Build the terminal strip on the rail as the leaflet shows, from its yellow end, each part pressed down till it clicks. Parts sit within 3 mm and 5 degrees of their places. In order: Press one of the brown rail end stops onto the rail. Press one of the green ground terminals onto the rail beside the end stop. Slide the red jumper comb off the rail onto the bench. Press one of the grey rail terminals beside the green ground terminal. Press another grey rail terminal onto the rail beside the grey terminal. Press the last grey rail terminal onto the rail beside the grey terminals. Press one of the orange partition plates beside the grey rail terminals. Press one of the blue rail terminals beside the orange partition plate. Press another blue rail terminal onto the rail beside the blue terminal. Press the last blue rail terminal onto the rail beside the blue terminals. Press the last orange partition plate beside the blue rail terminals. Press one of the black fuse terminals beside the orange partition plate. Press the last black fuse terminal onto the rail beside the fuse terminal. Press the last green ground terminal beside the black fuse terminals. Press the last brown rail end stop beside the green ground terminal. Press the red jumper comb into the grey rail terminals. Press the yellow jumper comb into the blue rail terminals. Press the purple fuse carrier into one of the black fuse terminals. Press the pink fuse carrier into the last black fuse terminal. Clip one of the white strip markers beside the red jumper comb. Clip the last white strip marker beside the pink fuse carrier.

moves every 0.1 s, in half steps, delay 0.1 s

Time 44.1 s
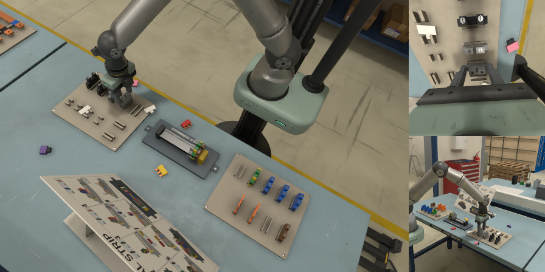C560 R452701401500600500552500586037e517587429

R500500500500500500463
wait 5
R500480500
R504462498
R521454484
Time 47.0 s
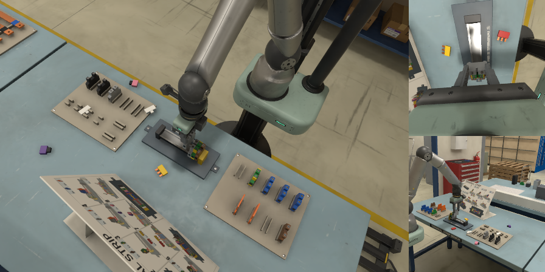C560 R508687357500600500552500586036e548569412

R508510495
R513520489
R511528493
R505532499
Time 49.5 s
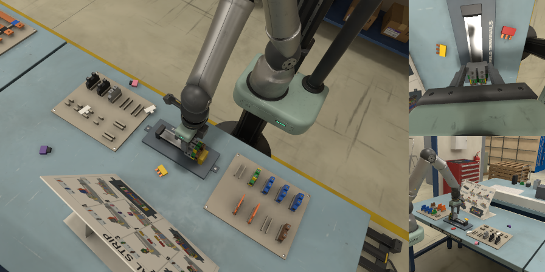C560 R510695355500600500552500586050e544571409

R494460506
R474464520
R449472535
R431482550
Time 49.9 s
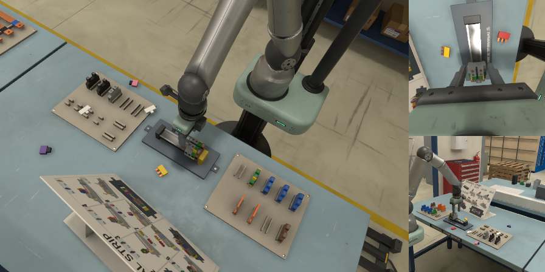C560 R505687360500600500552500586050e547569413

R422490558
R415494561
R415496561
R415500561
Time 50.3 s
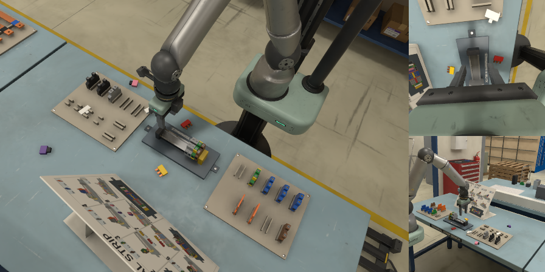C560 R487685373500600500552500586050e542571419

R415502561
R415502561
R417504562
R417506562
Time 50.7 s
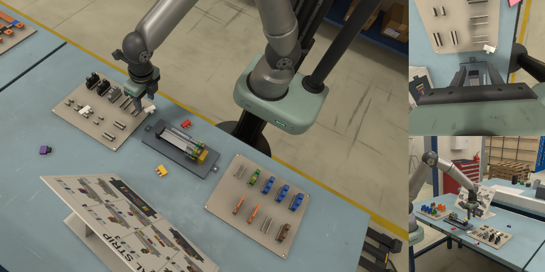C560 R468686387501600500552500586050e533576424

R416506560
R416508560
R418514561
R424520555
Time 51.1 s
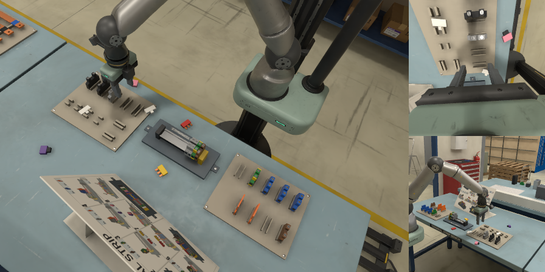C560 R450688401501600500552500586050e522583430

R439526545
R462532529
R483530513
R495516501
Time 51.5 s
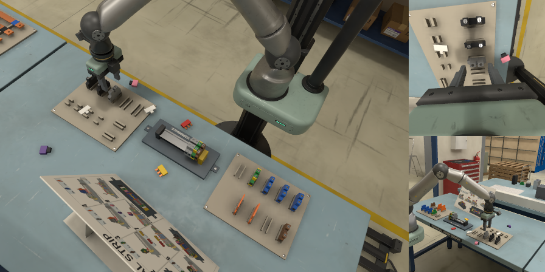C560 R441694408501600500552500586050e515590432

hold
hold
R500500500
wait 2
R500514500
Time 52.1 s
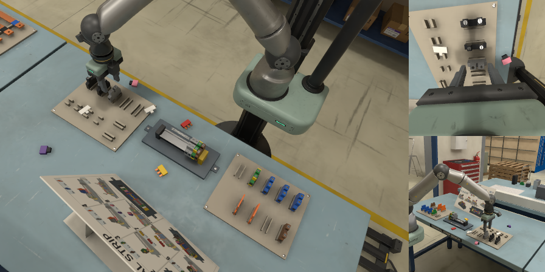C560 R441695407500600500552500586050e515590432

R500528500
R500534500
R500528500
R502516501
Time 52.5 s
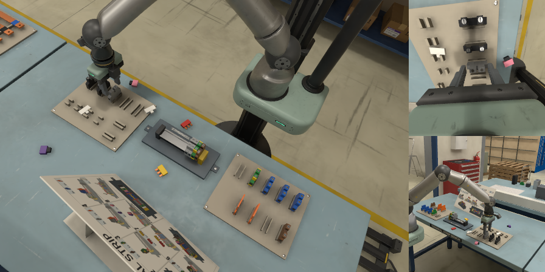C560 R441700407500600500552500586050e513593432

hold
hold
R500500500500500500460
R500500500500500500460
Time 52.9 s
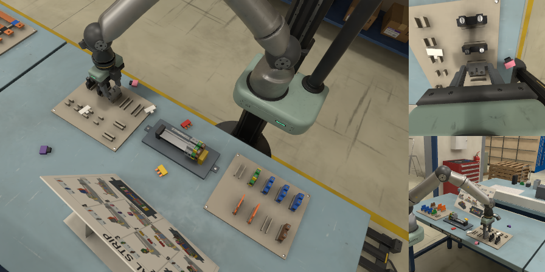C560 R441701408500600500552500586050e512593432

R500500500500500500460
R500500500500500500490
R500500500500500500490
R500500500500500500490
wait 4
R500480500
R502462497
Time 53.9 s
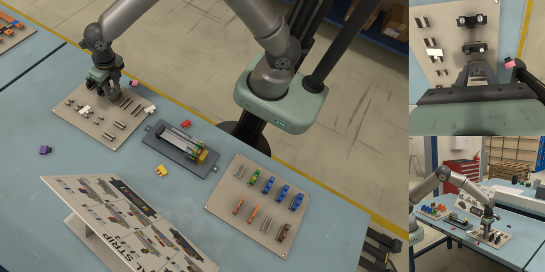C560 R441701408500600500552500586037e513592432

R520456486e524476503
R538460471
R560464457
R575468444
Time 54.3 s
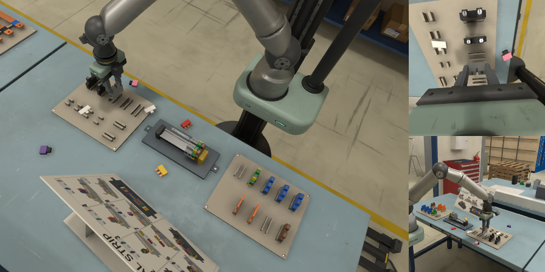C560 R447692403500600500552500585037e521585431

R581472438
R582474439
R582476439
R583478438
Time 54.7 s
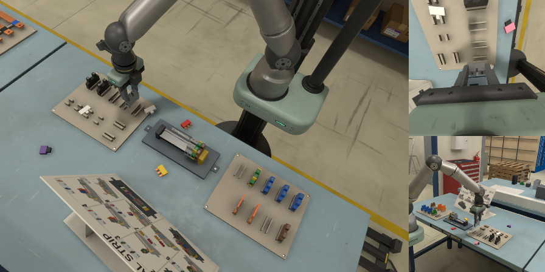C560 R464686390500600500552500585037e532576425

R582480439
R582480439
R583482438
R583486438
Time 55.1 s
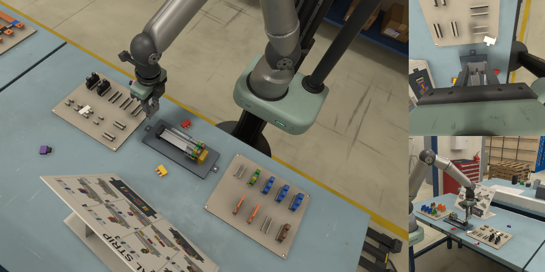C560 R483681376500600500552500586037e544570420

R582490439
R582494439
R570506448
R553518462
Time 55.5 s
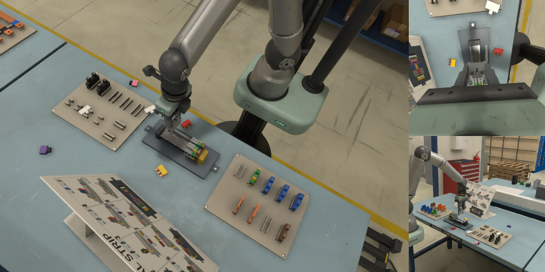C560 R500680362500600500552500586037e551568415

R528534480
R510540492
R500528500
hold
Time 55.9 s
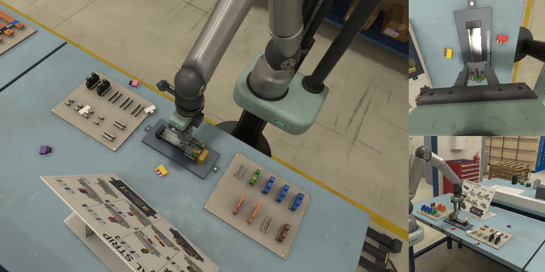C560 R506687358500600500552500585037e548569413

R500500500
hold
hold
hold
R508510495
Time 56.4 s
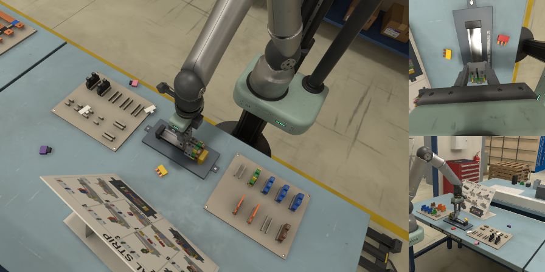C560 R506687358500600500552500586037e548569413

R512520491
R510528492
R504532498
R503530499
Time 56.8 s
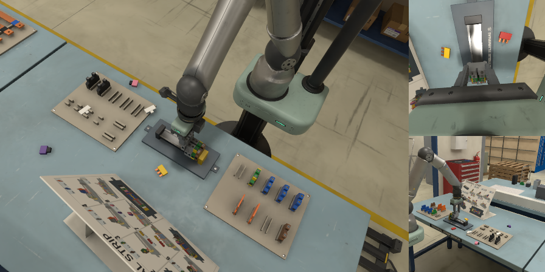C560 R508692357500600500552500586037e544571410

R502524501
R500520500
R501520498
R501520498
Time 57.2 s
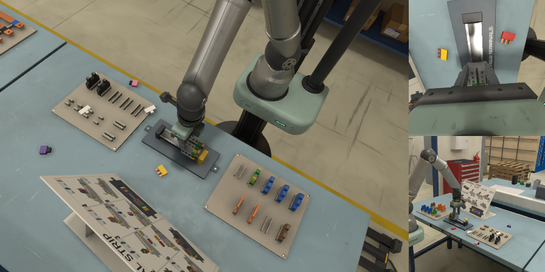C560 R508696357500600500552500586037e542572409

R501518498
R501508498
R501498498
R501496498
hold
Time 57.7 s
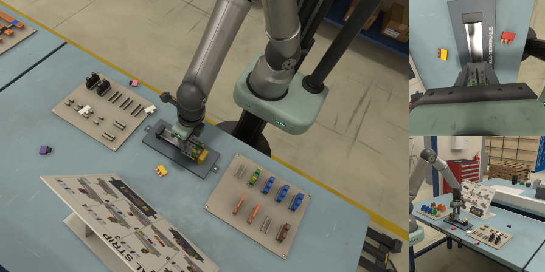C560 R508696357500600500552500586037e543572409

hold
R500500500500500500500
hold
hold
hold
R500500500500500500511
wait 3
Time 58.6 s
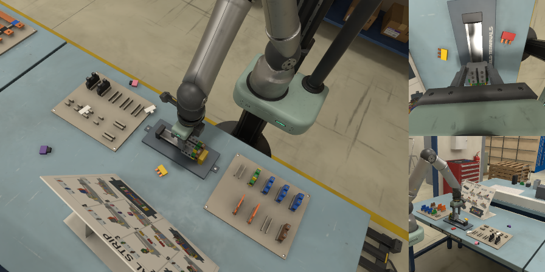C560 R508696357500600500552500586048e543572409

R500492500
R501474498
R508460491
R521460475
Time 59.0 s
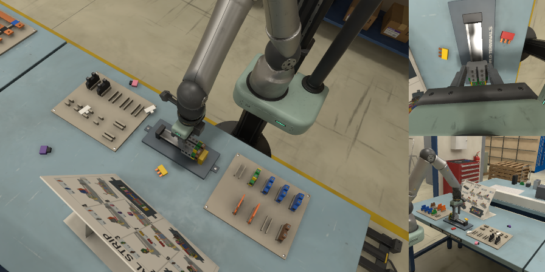C560 R508692357500600500552500586048e546570411

R539468458499500497508
R556478440
R565484429
R569490422499498497500
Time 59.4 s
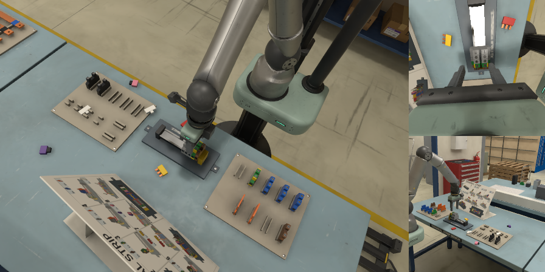C560 R517685346501600499552500585056e551569407

R568494424
R568498424498500496500
R570500425
R570502425
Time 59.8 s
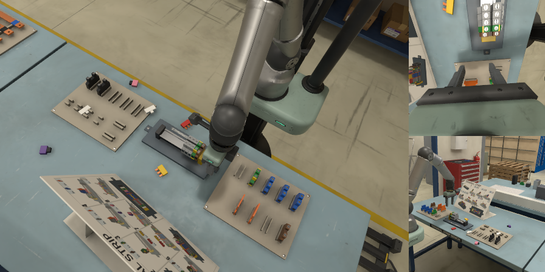C560 R532684329503600498551500586056e550572398

R567508426498500496500
R561516432
R550524443
R532532465
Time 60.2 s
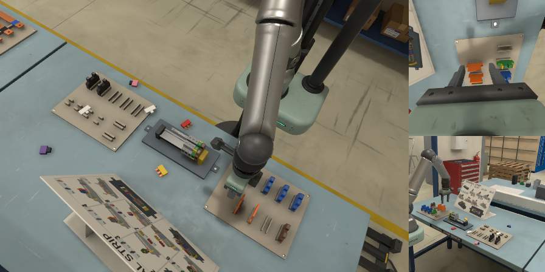C560 R546687313505600498551500586056e550576387

R513532487
R503518495
hold
hold
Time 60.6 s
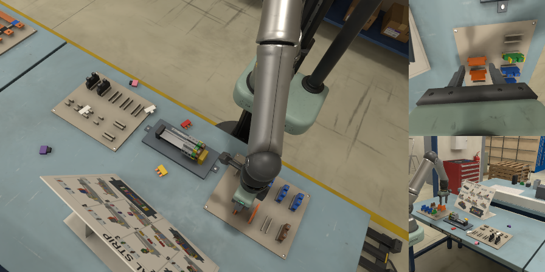C560 R549692310505600497551500586056e549579383

R499500502
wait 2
R500512500
R502526501
R502530501
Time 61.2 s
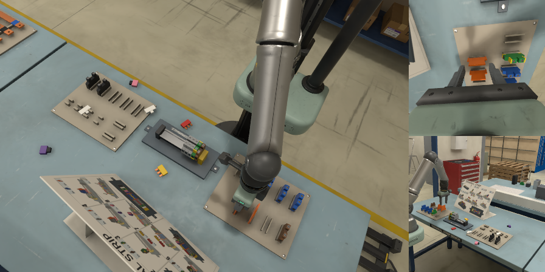C560 R549694310505600497551500586056e548579382

R499524502
R500514500
hold
R500500500
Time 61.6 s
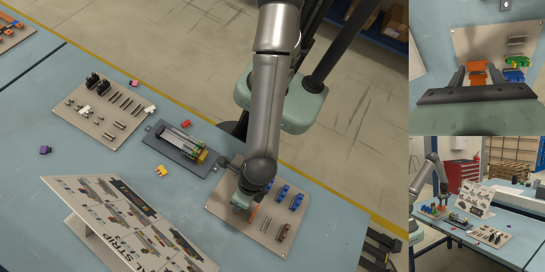C560 R549698310505600497552500586056e547581381

R500500500499500502460
R500500500499500502460
R500500500500500500460
R500500500501500498490
